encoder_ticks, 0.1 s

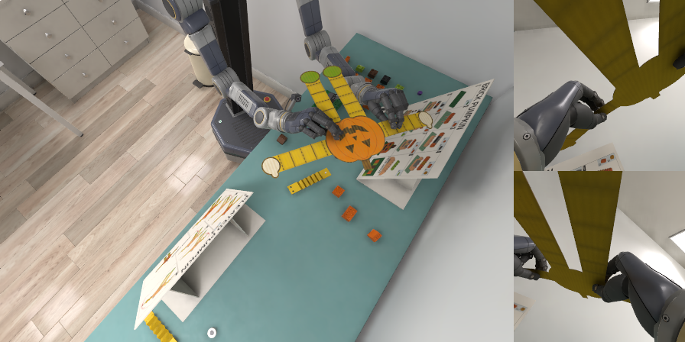R joints -15 34 9 72 134 -23 -130, 701 -41 337, 90 42 -7, 8 0 100, 0, tips 15 40 124, 24 50 125, 6 50 125, -10 41 59, -20 38 54. L joints 6 39 -20 65 22 19 -6, 748 116 322, 97 -20 -11, -12 -4 -99, 0, tips 15 -40 125, 24 -56 125, 6 -53 126, -10 -40 66, -22 -39 60. Torso joints 556. Base. Camera 910 -362 920, -35 14 -93, 47 88 -4
1877,2437,2155,2871,3574,1783,574,0,15,40,124,24,50,125,6,50,125,-10,41,59,-20,38,54,2117,2490,1818,2791,2295,2266,1979,0,15,-40,125,24,-56,125,6,-53,126,-10,-40,66,-22,-39,60,556,0,0,2048

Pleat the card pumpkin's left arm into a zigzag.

1877,2437,2155,2871,3574,1783,574,0,19,71,108,19,33,118,5,36,116,-10,40,59,-20,38,54,2117,2490,1818,2791,2295,2266,1979,0,15,-41,124,24,-51,125,6,-53,125,-10,-40,66,-21,-39,60,556,0,0,2048
